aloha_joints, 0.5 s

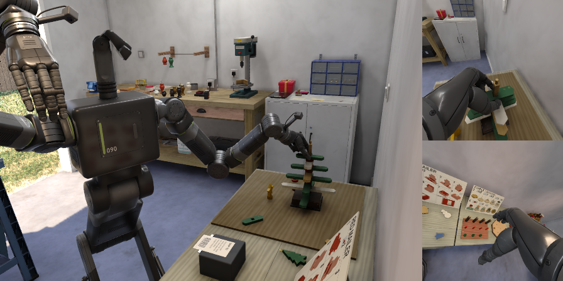R joints 123 45 -66 86 -95 111 -141, 439 -262 603, 0 0 -100, 100 0 0, 96, tips 15 -12 123, 21 106 124, 4 106 125, -13 107 122, -28 104 102. L joints 11 32 36 109 -14 -98 89, 341 668 227, 53 31 -79, 50 -86 0, 17, tips 15 -24 124, 15 -67 125, 7 -45 63, -10 -43 57, -22 -41 51. Torso joints 356. Base. Camera 1117 -381 739, -77 55 -33, 60 80 -4
[0.188, 0.562, 0.630, 1.904, -0.253, -1.705, 1.552, 0.18, 0.015, -0.024, 0.124, 0.015, -0.067, 0.125, 0.007, -0.045, 0.063, -0.010, -0.043, 0.057, -0.022, -0.041, 0.051, 2.144, 0.789, -1.146, 1.504, -1.653, 1.935, -2.453, 1.00, 0.015, -0.012, 0.123, 0.021, 0.106, 0.124, 0.004, 0.106, 0.125, -0.013, 0.107, 0.122, -0.028, 0.104, 0.102, 0.356, 0.000, 0.000, 0.000]

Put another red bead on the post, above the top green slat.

[0.149, 0.570, 0.704, 2.018, -0.178, -1.765, 1.457, 0.31, 0.015, -0.016, 0.124, 0.015, -0.077, 0.125, 0.006, -0.044, 0.073, -0.010, -0.039, 0.063, -0.022, -0.039, 0.056, 2.144, 0.789, -1.146, 1.504, -1.653, 1.935, -2.453, 1.00, 0.015, -0.012, 0.123, 0.021, 0.106, 0.124, 0.004, 0.106, 0.125, -0.013, 0.107, 0.122, -0.028, 0.104, 0.102, 0.356, 0.000, 0.000, 0.000]
